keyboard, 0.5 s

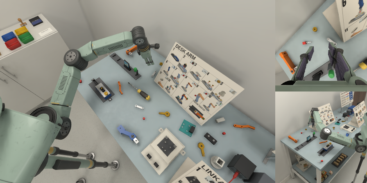R 50 663 632, 27 93 23, 4 22 -97, 45. Base. Camera 795, -5 86 50, 100 5 0

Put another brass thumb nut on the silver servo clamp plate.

> d72 f27 w51 k7 q32 l13
